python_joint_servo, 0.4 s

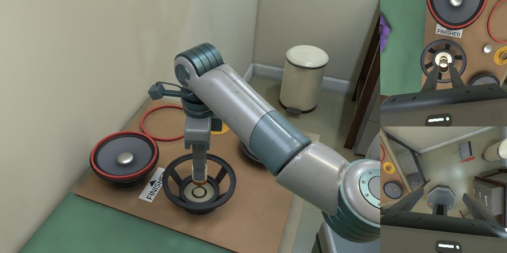R joints 115 12 -85 94 -65 98 -96, 521 31 351, 0 0 -100, 0 -100 0, 128. L joints -34 76 50 102 -99 107 -136, 369 688 122, 0 0 -100, 68 -74 0, 33. Torso joints 654. Base. Camera -43 1068 729, 57 -49 -65, -67 -74 -2
right.servo_j([1.998, 0.214, -1.478, 1.635, -1.137, 1.716, -1.669])
right.gripper.move(0.128)
left.servo_j([-0.596, 1.323, 0.871, 1.785, -1.723, 1.864, -2.373])
left.gripper.move(0.033)
torso.move(0.654)
base.move(0.000, 0.000, 0.000)

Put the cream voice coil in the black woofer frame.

left.servo_j([-0.603, 1.314, 0.847, 1.782, -1.737, 1.834, -2.380])
left.gripper.move(0.030)
